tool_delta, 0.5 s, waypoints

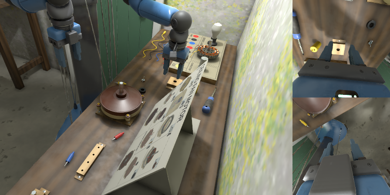R -243 406 655, 0 100 0, -61 0 -79, 55. L 150 498 747, 1 100 0, -89 1 45, 50. Base. Camera 1395, 5 65 76, 100 -8 0

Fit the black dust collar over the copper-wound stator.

R500499500 L571601535499501499500 B500500500
